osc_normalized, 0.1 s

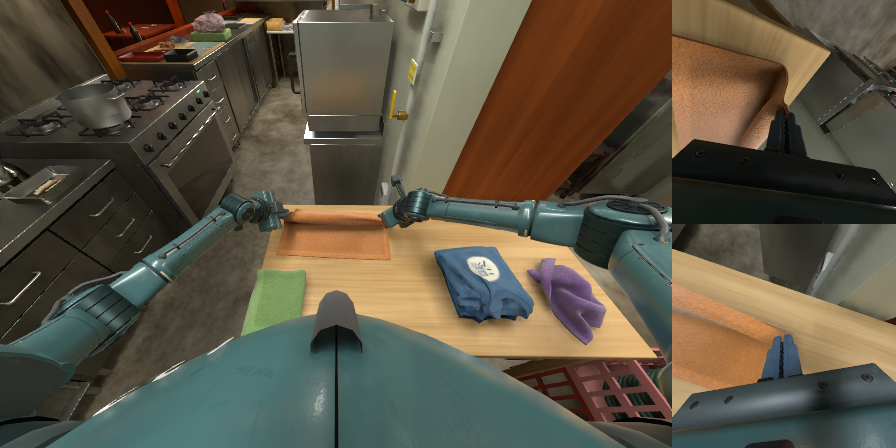R 609 -170 898, 60 10 -79, 45 -86 23, 2. L 620 168 896, 62 -33 -71, 79 26 56, 3. Base. Head 0 49. Camera 108 0 1427, 66 0 -75, 0 -100 0

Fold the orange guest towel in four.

[-0.052, 0.005, -0.031, 0.000, 0.000, 0.000, 1.00, -0.038, 0.004, -0.027, 0.004, 0.025, -0.005, 0.98, 0.000, 0.000, 0.000, 0.000, 0.000]
